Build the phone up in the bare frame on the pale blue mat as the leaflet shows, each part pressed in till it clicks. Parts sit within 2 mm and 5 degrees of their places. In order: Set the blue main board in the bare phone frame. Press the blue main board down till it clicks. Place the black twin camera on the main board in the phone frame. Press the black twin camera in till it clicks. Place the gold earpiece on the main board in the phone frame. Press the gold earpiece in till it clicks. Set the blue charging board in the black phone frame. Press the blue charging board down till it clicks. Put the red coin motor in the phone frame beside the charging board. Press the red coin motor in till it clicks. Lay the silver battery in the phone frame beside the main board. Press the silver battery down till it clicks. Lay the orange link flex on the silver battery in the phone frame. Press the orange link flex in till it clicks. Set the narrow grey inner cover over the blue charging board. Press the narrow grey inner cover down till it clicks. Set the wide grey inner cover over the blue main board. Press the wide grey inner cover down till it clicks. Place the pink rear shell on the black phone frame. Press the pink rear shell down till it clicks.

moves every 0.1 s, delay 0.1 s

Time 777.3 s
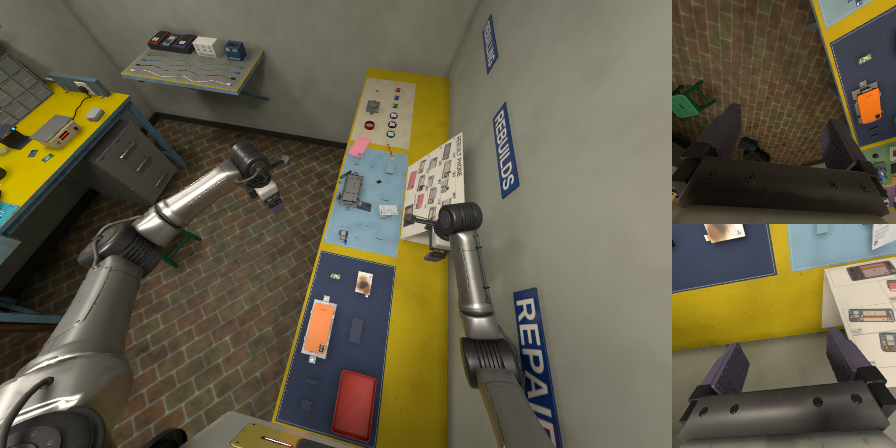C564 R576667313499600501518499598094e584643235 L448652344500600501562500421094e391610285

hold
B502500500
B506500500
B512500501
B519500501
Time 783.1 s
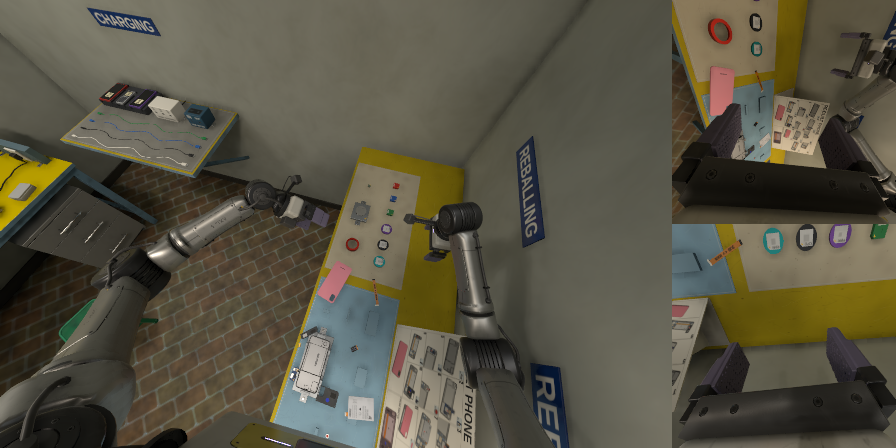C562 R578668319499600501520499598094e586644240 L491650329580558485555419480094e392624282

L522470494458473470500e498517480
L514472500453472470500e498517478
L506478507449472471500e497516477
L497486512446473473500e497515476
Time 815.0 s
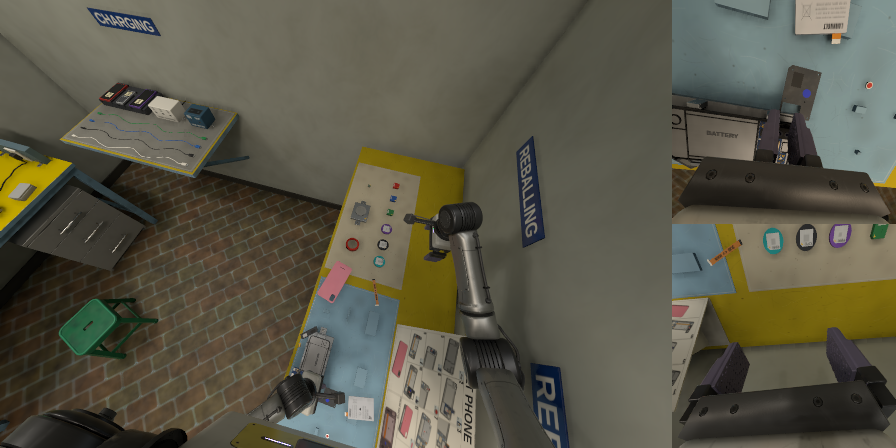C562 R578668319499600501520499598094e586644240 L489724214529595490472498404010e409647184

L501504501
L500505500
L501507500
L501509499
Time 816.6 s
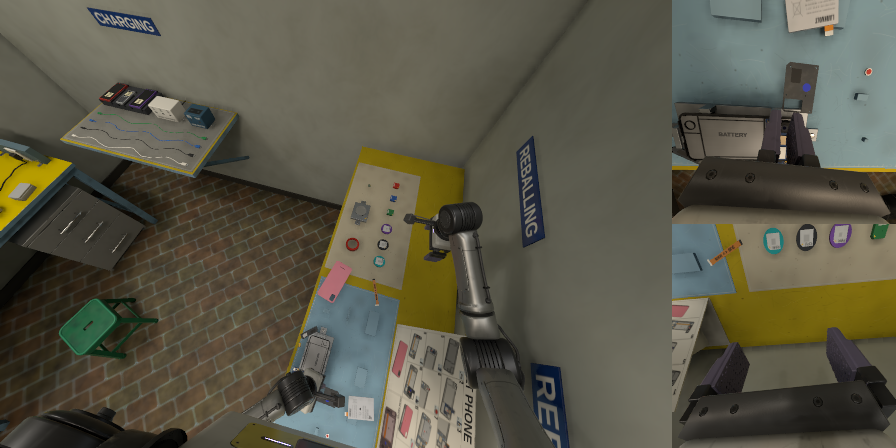C562 R578668319499600501520499598094e586644240 L488721216526596487456500410015e408648187

L494491510501537501500e490510545
L494493511501538501500
L493495512501538501500
L492495513500538500500
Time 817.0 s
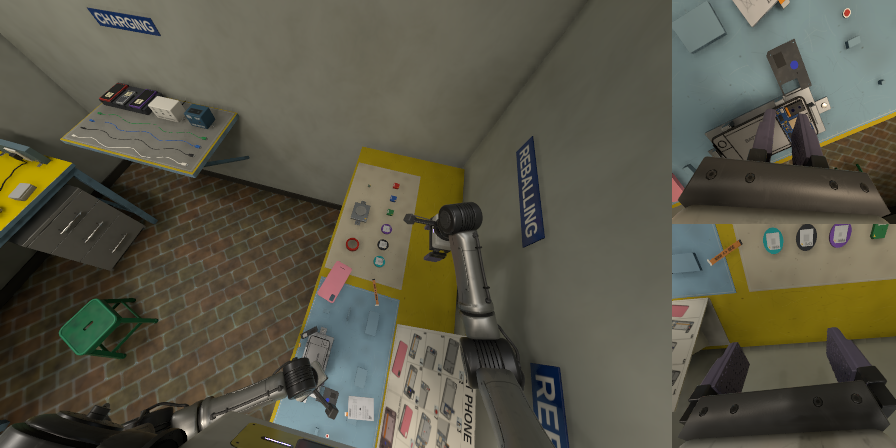C562 R578668319499600501520499598094e586644240 L486717220515596477416500445023e404653205

L491496513501538500500
L491497515501538500500
L491498516501538500500e502502541
L492499517501539500500e502500541
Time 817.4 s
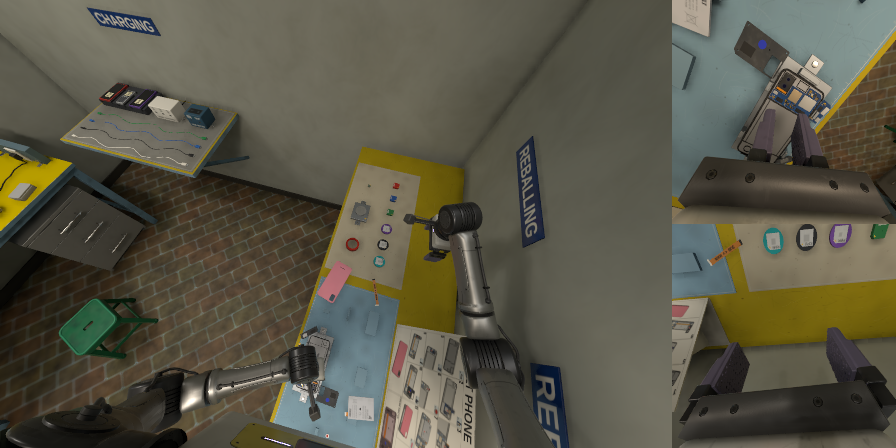C562 R578668318499600501520499598094e586644240 L482716226501597475400500498023e403654221

L491500517502538500500e503498538
L491500517501538500500
L491500518501538500500
L492501518501538499500
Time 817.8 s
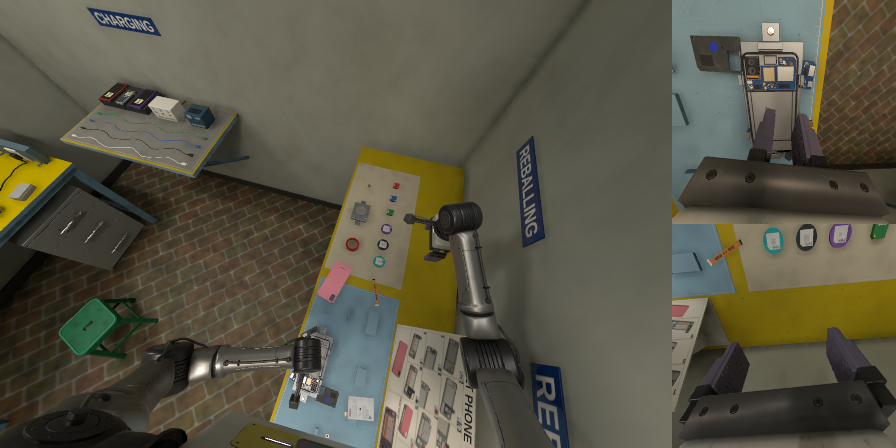C562 R578668319499600501520499598094e586644240 L479715233488597480415500552023e404654237

L492502517501538499500
L493502518501538499500
L494502518500538499500
L495503515500536498500
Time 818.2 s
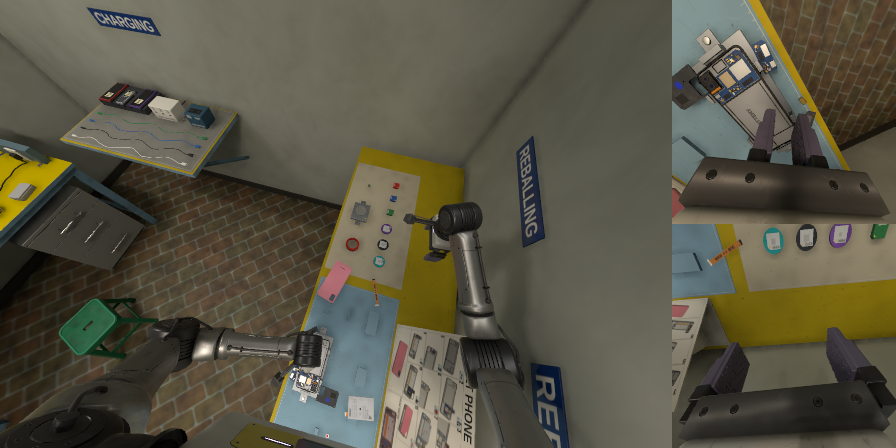C562 R578668319499600501520499598094e586644240 L476716240481598489449500586023e405651250

L495504512500532498500
L496504508500525499500e502493518
L497503505500518500500
L499502503500510500500
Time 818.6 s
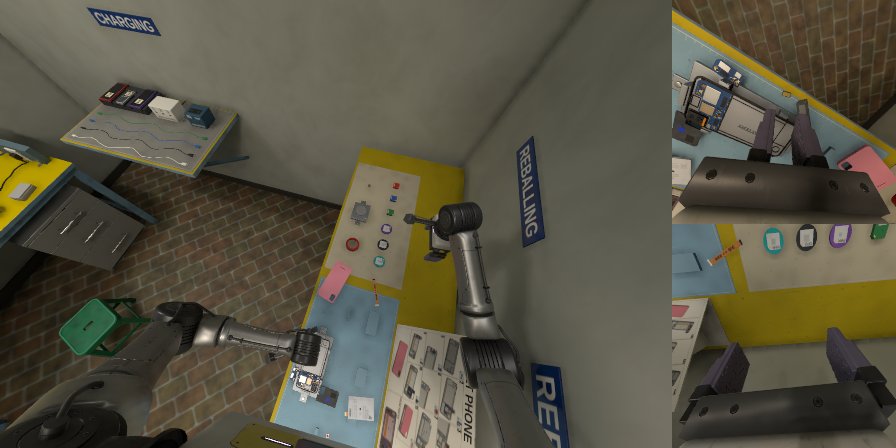C562 R578668319499600501520499598094e586644240 L473718245480598499496500600023e406648259

hold
hold
hold
L495504500500500506500
L489508499500500512500
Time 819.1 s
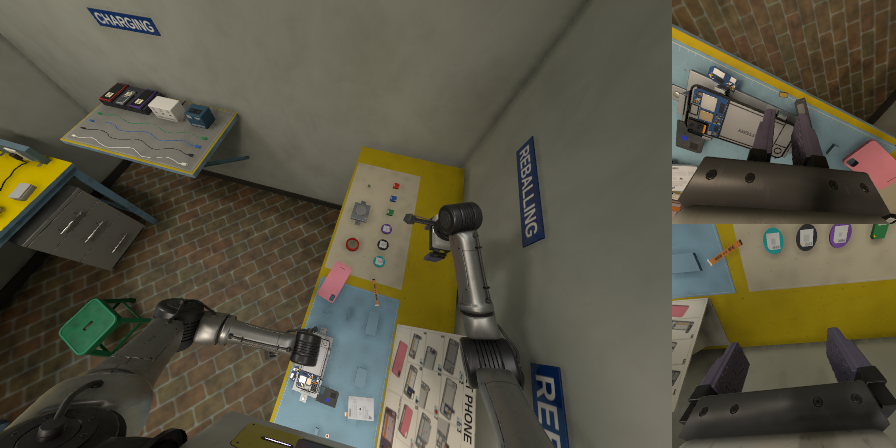C562 R578668319499600501520499598094e586644240 L473718246480598500502500600023e406647261

L487511499500500517500
L487513499500500519500
L489515499501500518500
L491516499501499514500
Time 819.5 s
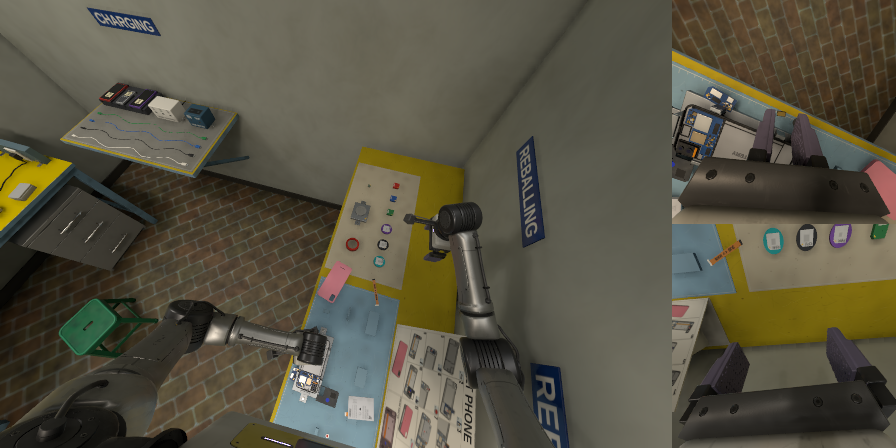C562 R578668319499600501520499598094e586644240 L468723246460591500502501600023e413650260

L493516499500499508500
L495515500500500504500
L497512501
L500509501
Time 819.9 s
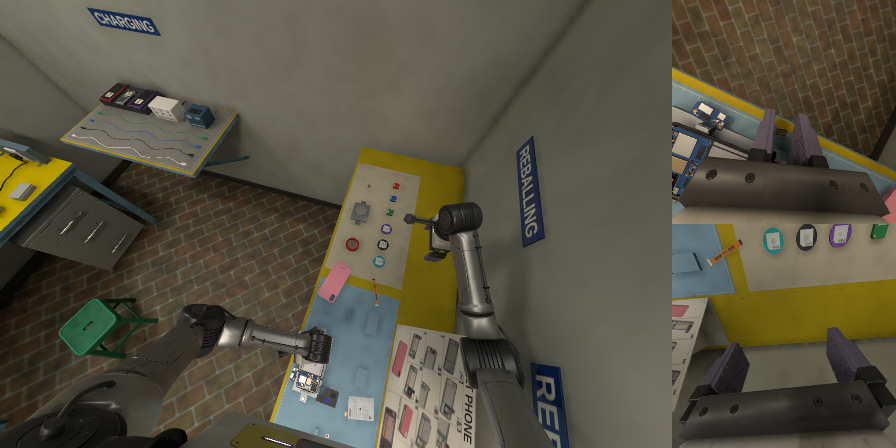C562 R578668319499600501520499598094e586644240 L465728245447585500501500600023e418652257

L500505500
L500502500
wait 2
L500501500500500500497
hold
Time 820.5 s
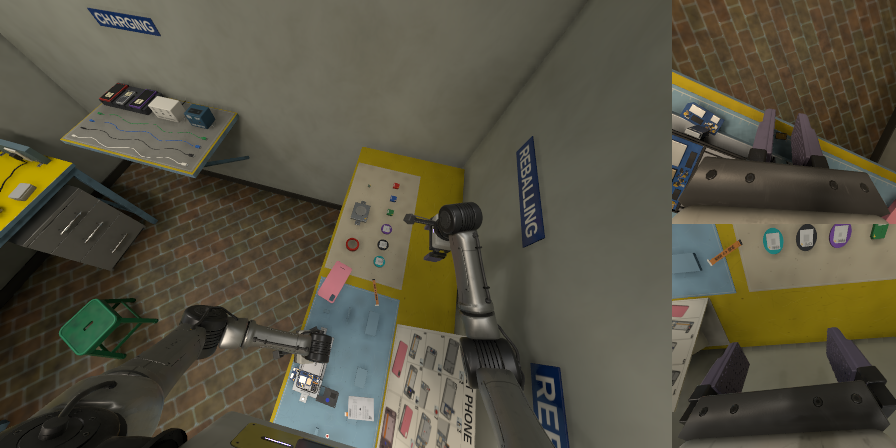C562 R578668319499600501520499598094e586644240 L465732246447585501501500600023e419653257

hold
hold
hold
L500501500500500500497
hold
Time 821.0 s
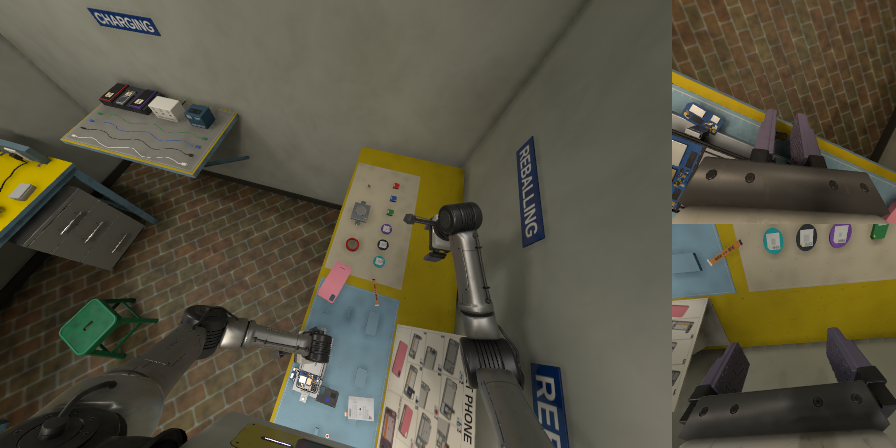C562 R578668319499600501520499598094e586644240 L465732246447585501501500600017e419653257

L500501500500500500497
hold
L500501500500500499497
hold
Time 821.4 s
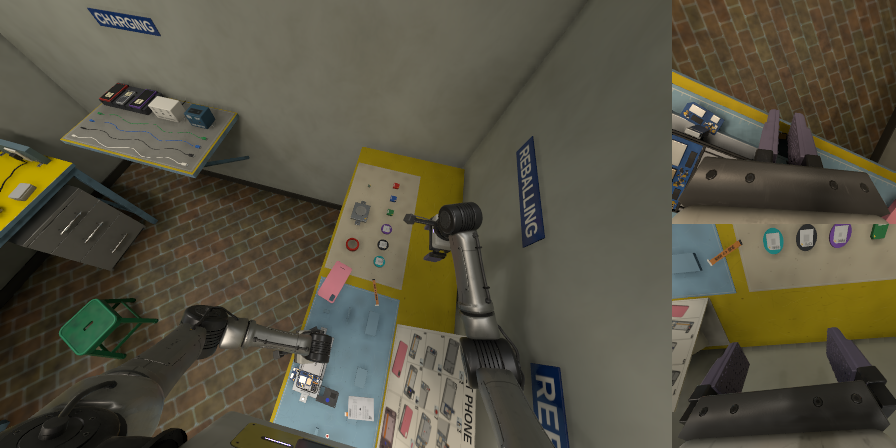C562 R578668319499600501520499598094e586644240 L465732246447585501501500600013e419653257

L499500500500500500500
L500496499
L500489496
L501482492500504499500
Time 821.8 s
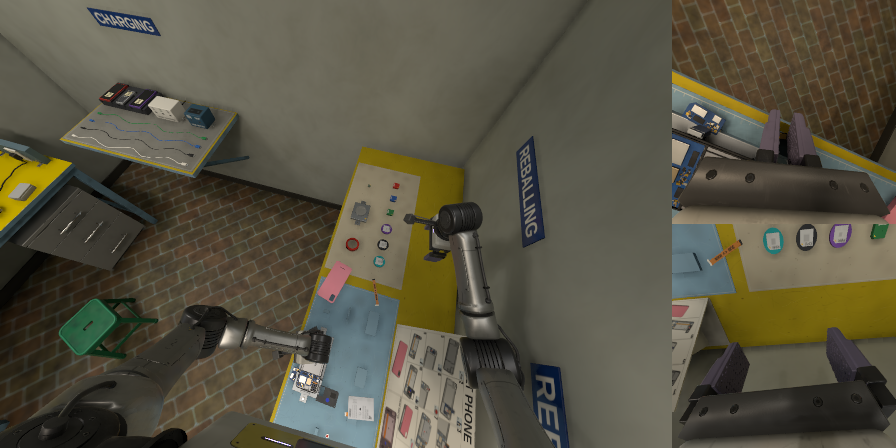C562 R578668319499600501520499598094e586644240 L465730245447585501501500600013e419653257

L502478486500511498500
L503479482499520496500e496496507
L503483479498527491500
L504487478496530487500
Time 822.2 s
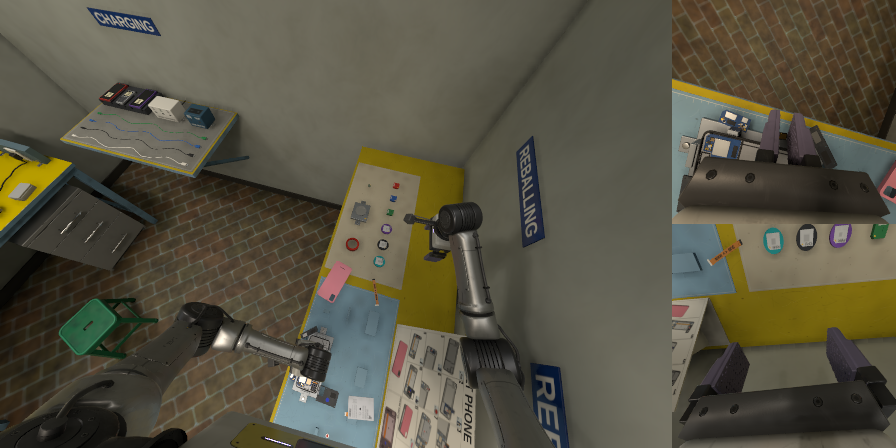C562 R578668318499600501520499598094e586644240 L466722239453587510522500598013e416652258

L504490476493531485500
L505492477492532486500
L506493477492532489500
L508494476494533493500e509497512
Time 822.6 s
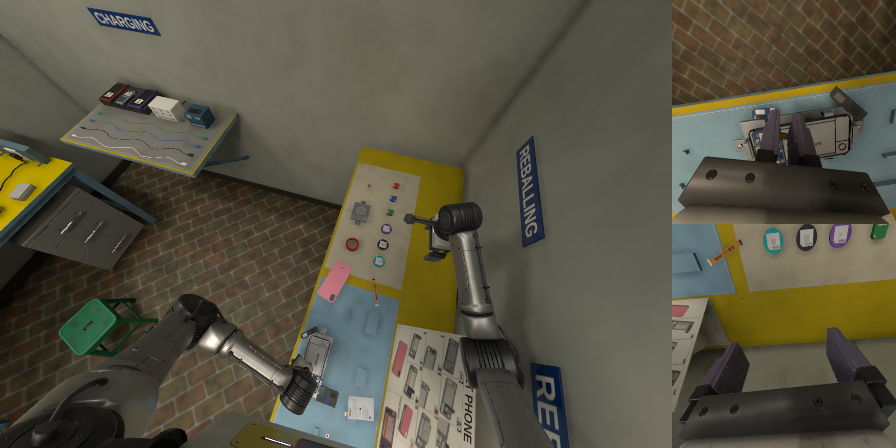C562 R578668319499600501520499598094e586644240 L468718229478596518563500578013e412649262

L509495475497534498500
L509496476503534502500
L508496477510533504500e523514484
L508497478514532504500e513517469
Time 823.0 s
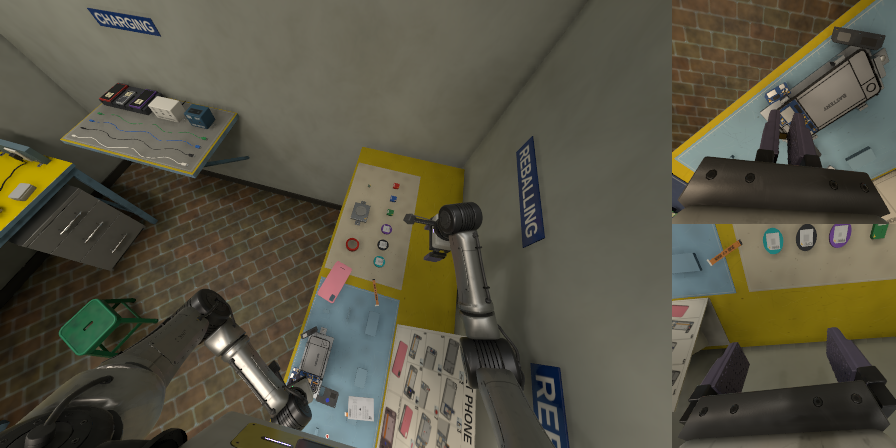C562 R578668319499600501520499598094e586644240 L471716219490596525592499538013e419649265

L508498479516530504500e506516463
L508500482516529502500e502512468
L507502486513527500500e499508476
L504504491509524499500e494504485
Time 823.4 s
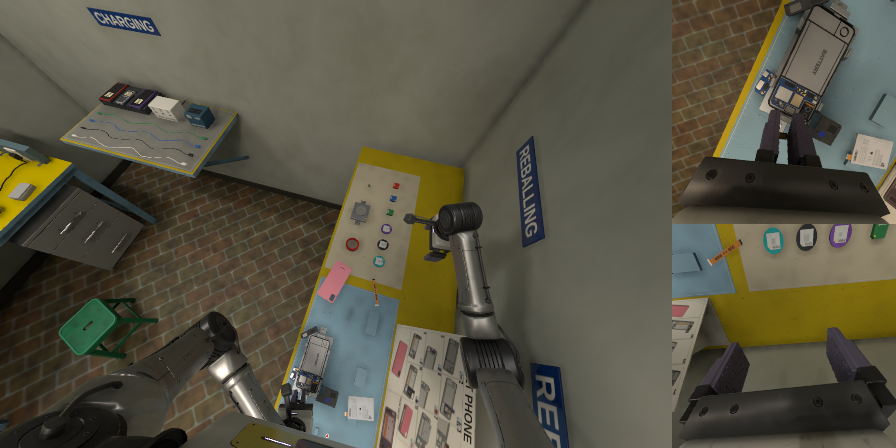C562 R578668319499600501520499598094e586644240 L475715211503588548600500495013e423655252

L503505496505519499500e491501492
L502504498502512500500e492499496
L501502499500505500500
hold
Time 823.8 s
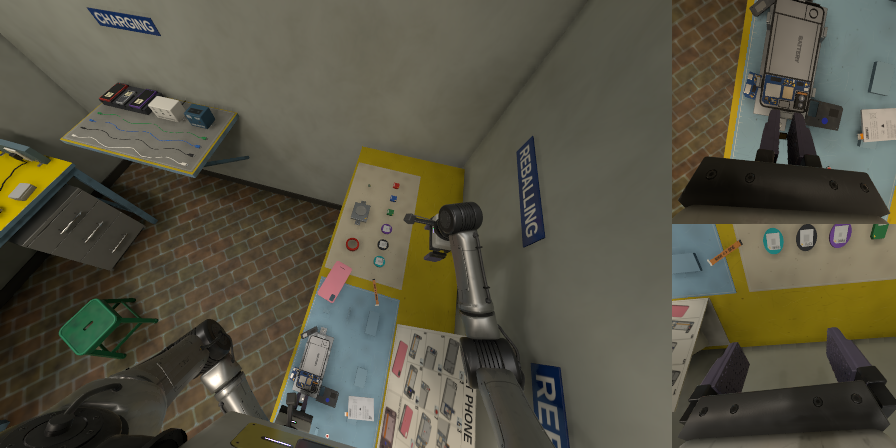C562 R578668319499600501520499598094e586644240 L476717209515585551596500472013e420656247

hold
hold
L503503508e494499500
L505506516e489498499
L505509519e487498498
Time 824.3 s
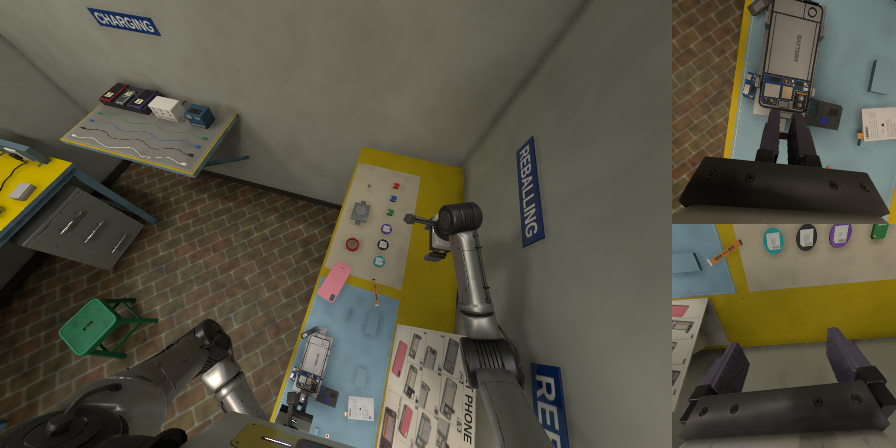C562 R578668318499600501520499598094e586644240 L477717210515585551596500471013e419656247

L504511517e489498496
L504511512e494499498
L502511509
L502509505
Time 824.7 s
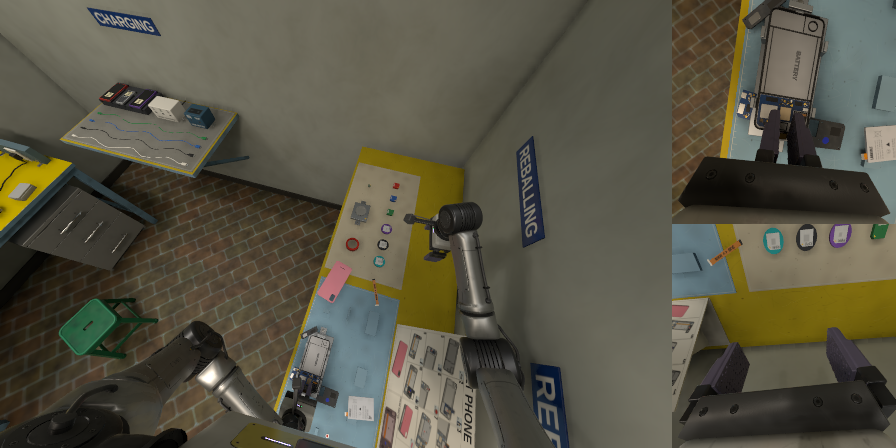C562 R578668319499600501520499598094e586644240 L478722217515585551596500472013e415655246

L501507502
hold
L500501500
hold
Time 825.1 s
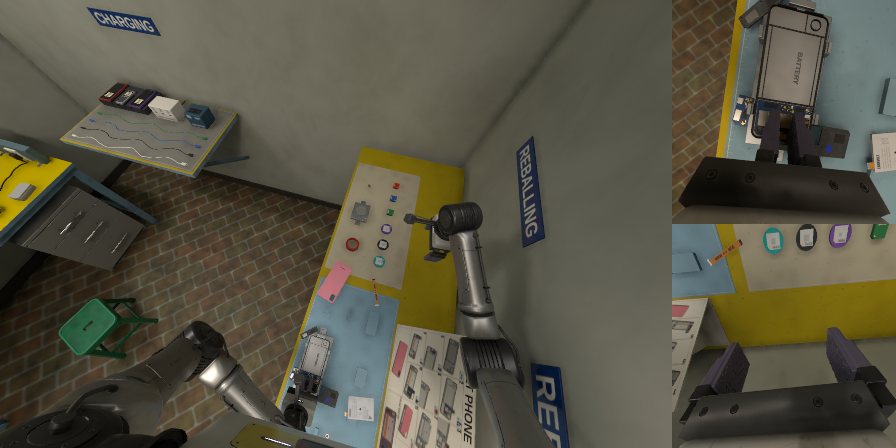C562 R578668319499600501520499598094e586644240 L479725218515585551596500471013e416655246

hold
L500500500500500500507
hold
hold
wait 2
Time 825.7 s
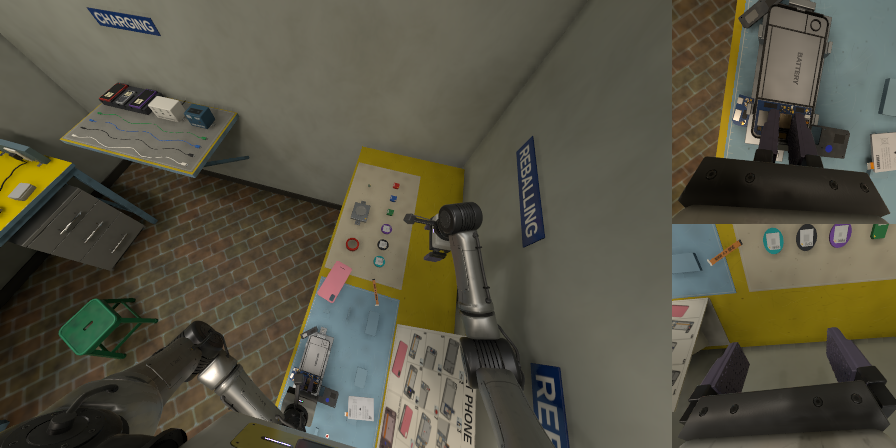C562 R578668319499600501520499598094e586644240 L479724218515585551596500471019e416655247

hold
L500498500
L500493500
L500492500
L500495500
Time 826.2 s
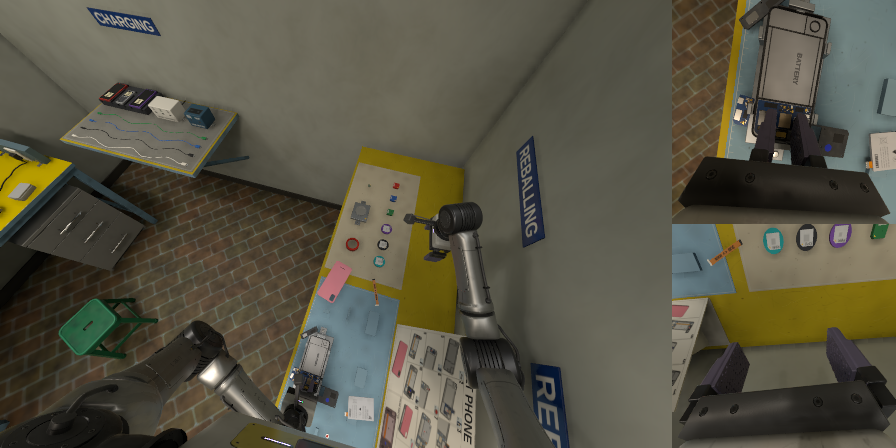C562 R578668319499600501520499598094e586644240 L479723218515585551596500471020e416655247

hold
hold
hold
L500502500500500500480
L500504500
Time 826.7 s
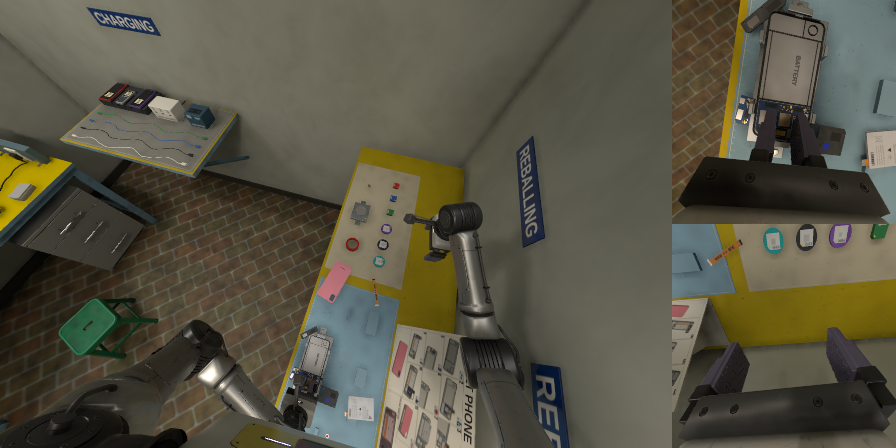C562 R578668319499600501520499598094e586644240 L479722218515585551596500472020e415655247

L500504500
L500504500
L500504500
L500503500
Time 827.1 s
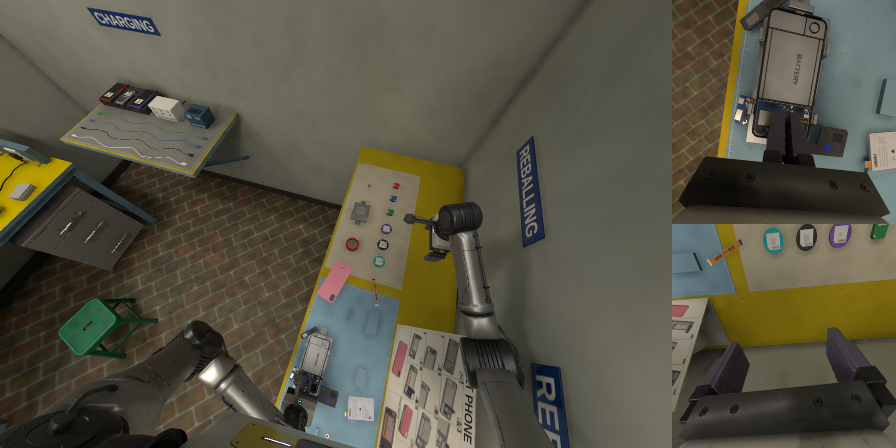C562 R578668319499600501520499598094e586644240 L479724218515585551596500472000e416655247

L500504501
L500505501
L500507501
L501509502
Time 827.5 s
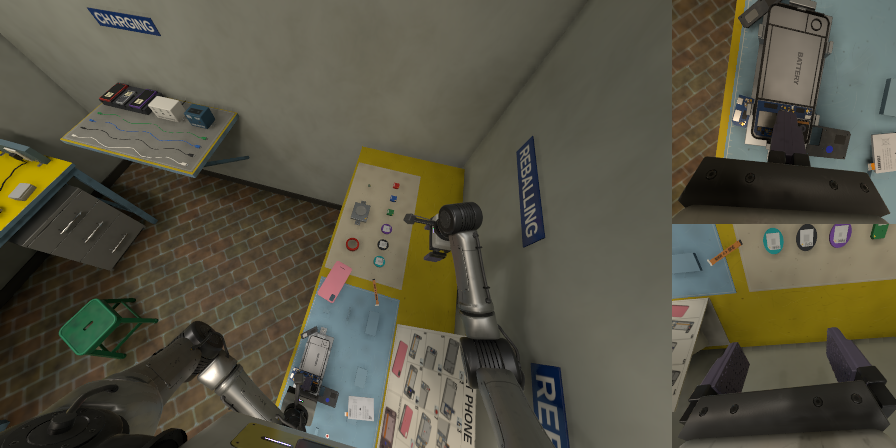C562 R578668319499600501520499598094e586644240 L479725219515585551596500471000e416655246

hold
hold
L500505501
L500502501
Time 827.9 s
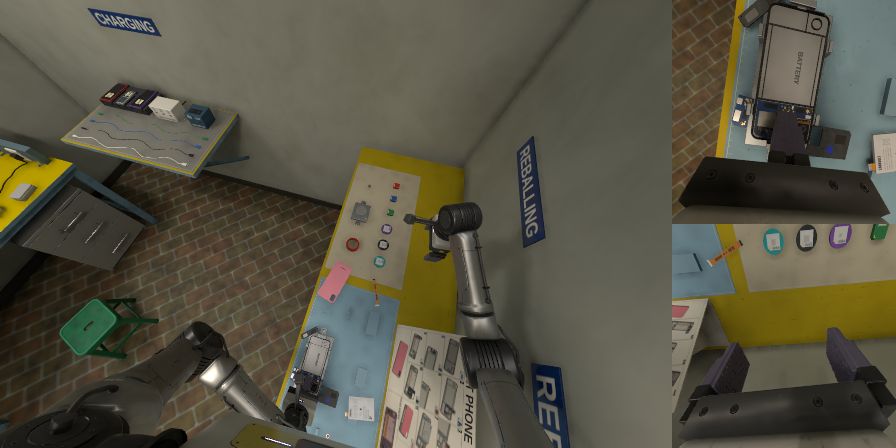C562 R578668319499600501520499598094e586644240 L479725218515585551596500471000e416656246

L500501500
hold
hold
hold
L500495501500496500537
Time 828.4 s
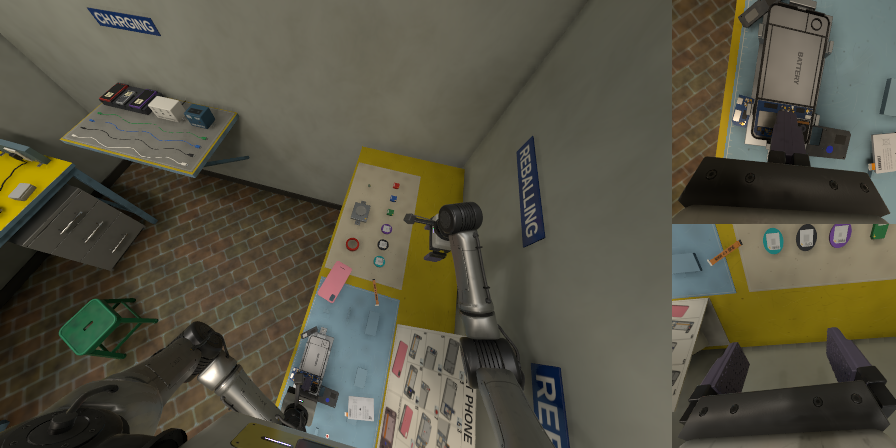C562 R578668319499600501520499598094e586644240 L479725219515585551596500471000e416655246

L499488502500491500500
L498484502500483500500
L496485502499475500500e498502486
L496487503499468500500e500503482
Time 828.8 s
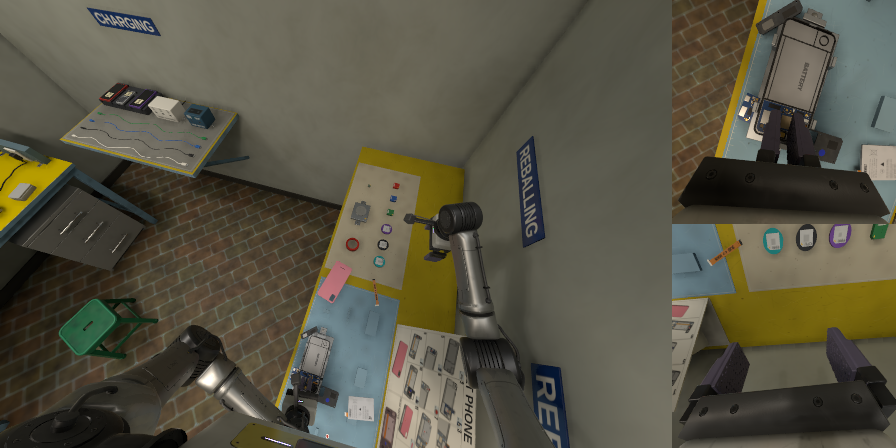C562 R578668319499600501520499598094e586644240 L478720219506585552599500489016e415656244

L495489504500464500500e500504478
L495491503500463499500
L495493501499463499500
L495495501499463500500
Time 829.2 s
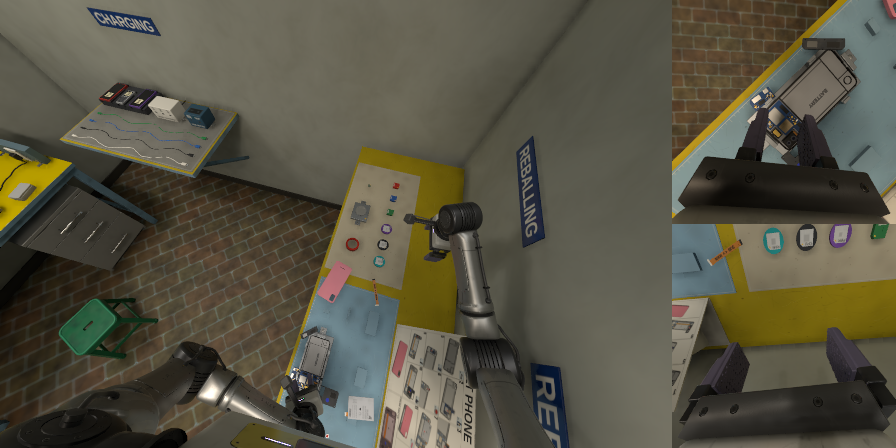C562 R578668318499600501520499598094e586644240 L476716221480586548592499540037e414657235

L495496501500464500500
L495498500500466499500
L496499499500470499500
L497500499500476500500
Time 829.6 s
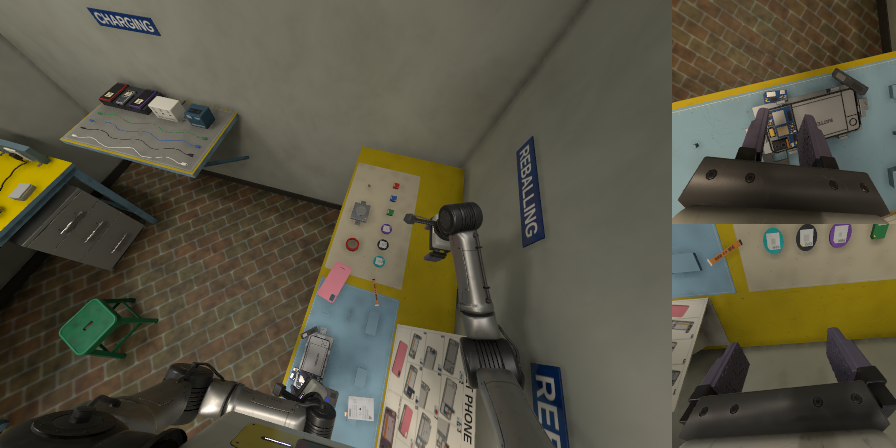C562 R578668319499600501520499598094e586644240 L474714221460586531560499580037e414658225

L498501499500483500500
L499501500500491500500
hold
hold
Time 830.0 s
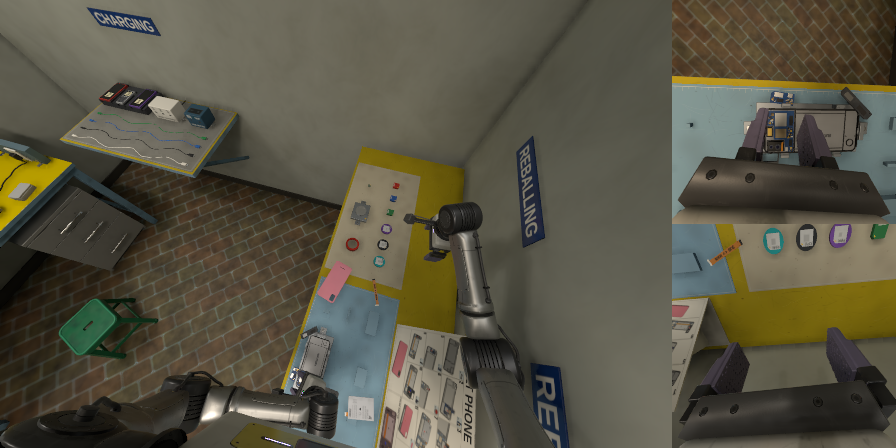C562 R578668319499600501520499598094e586644240 L473715220455586522542499591037e415658220

hold
L493504503
L485509507
L479515509
L479518509499500500500
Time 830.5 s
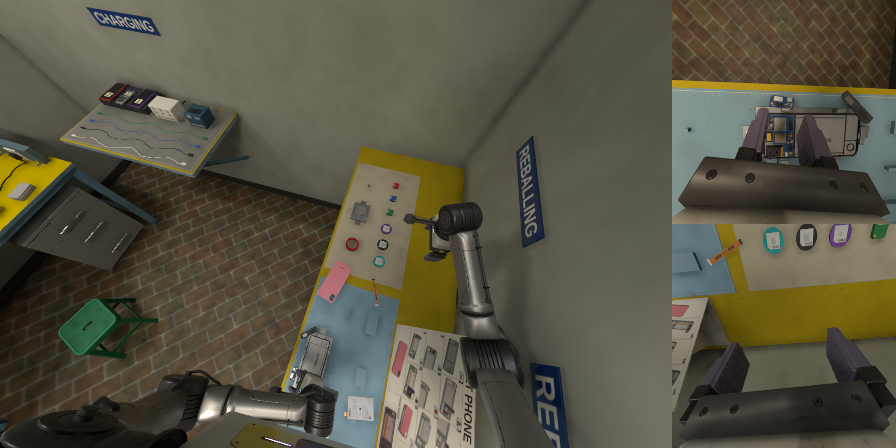C562 R578668319499600501520499598094e586644240 L470716222455586522542499591037e412658221

L483520508499500501500
L486519507
L491517504e497499506
L494515502
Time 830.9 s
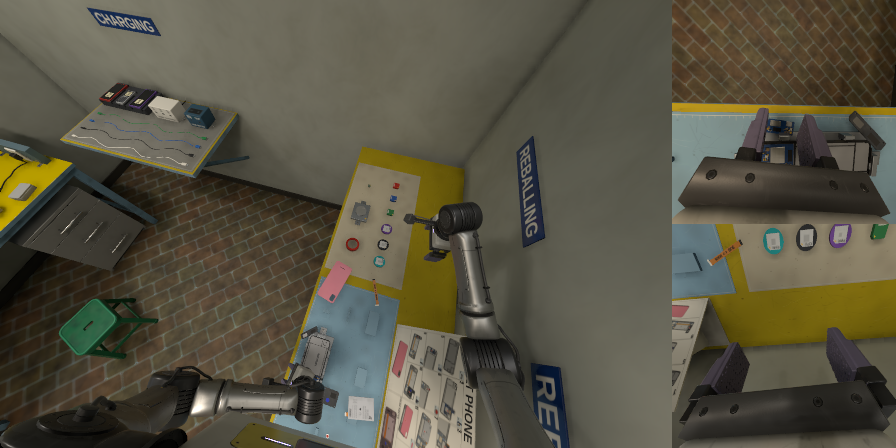C562 R578668319499600501520499598094e586644240 L463724225454586521542500591037e408656223

L497512501
L499508501
L500504500
hold
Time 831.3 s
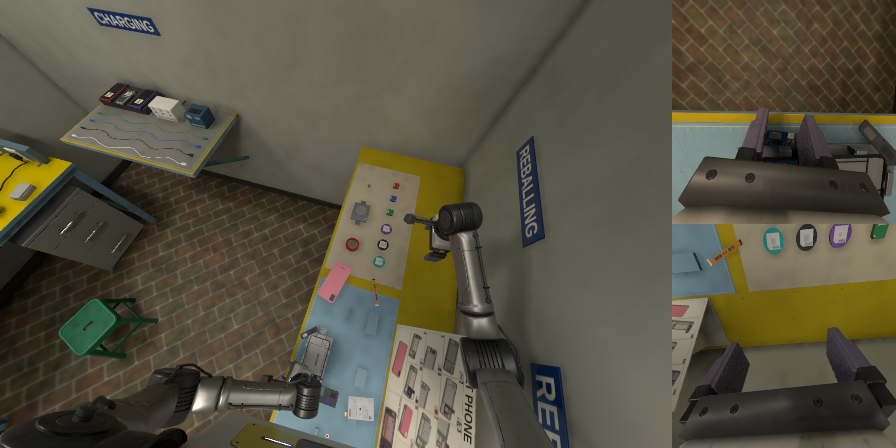C562 R578668319499600501520499598094e586644240 L461729226454586521542500591037e408656224

L500501500
hold
hold
L500501500500500500497
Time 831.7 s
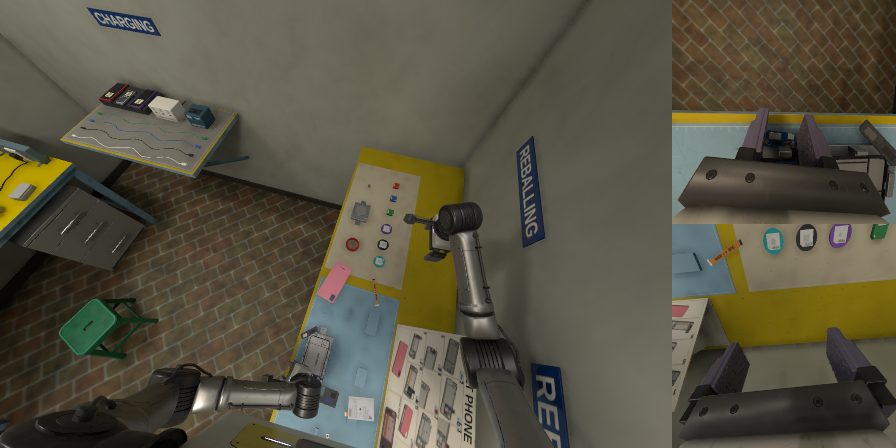C562 R578668319499600501520499598094e586644240 L461730226454586521542500591037e409656224

hold
hold
L500501500500500500496
hold
L499501499499500500497
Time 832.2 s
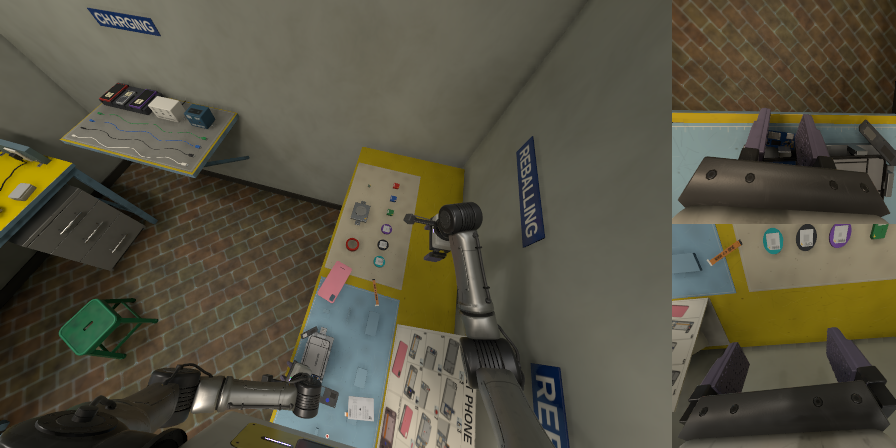C562 R578668319499600501520499598094e586644240 L461730226454586521542500591033e409656224

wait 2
L499501499500500500497
hold
L499501499500500501496
L499501499500500501508
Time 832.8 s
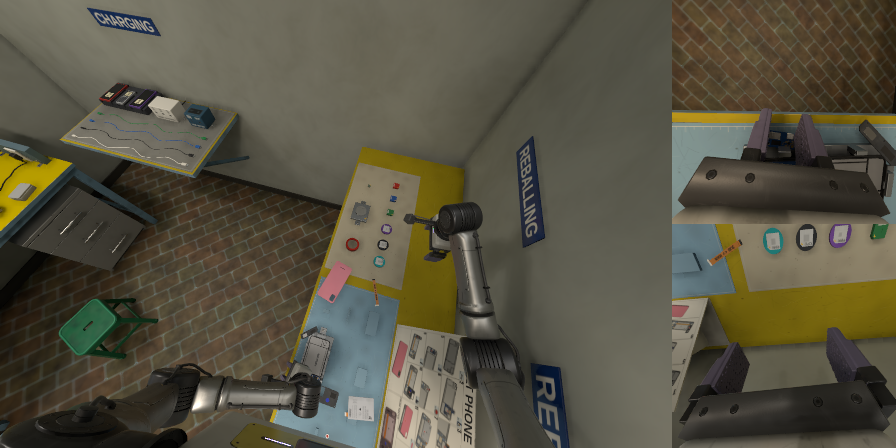C562 R578668319499600501520499598094e586644240 L461730226454586521542500591030e408656224

hold
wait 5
L496501501
L493499503
L493492504
